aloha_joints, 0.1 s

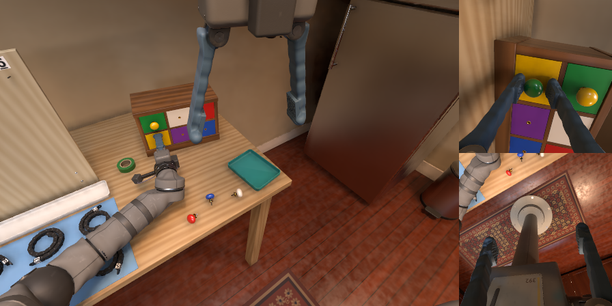R joints 127 33 -81 114 -94 127 -139, 327 -94 1255, 0 0 -100, 5 -100 0, 124. L joints 40 13 -61 73 -25 -66 16, 764 98 874, 98 14 -12, 13 -1 99, 35. Camera 100 -18 1430, 70 -16 -70, -22 -98 0
[0.704, 0.229, -1.067, 1.274, -0.438, -1.160, 0.284, 0.28, 2.222, 0.576, -1.412, 1.995, -1.634, 2.219, -2.434, 1.00]

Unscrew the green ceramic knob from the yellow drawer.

[0.709, 0.235, -1.081, 1.272, -0.431, -1.158, 0.254, 0.28, 2.222, 0.575, -1.412, 1.995, -1.634, 2.219, -2.435, 1.00]
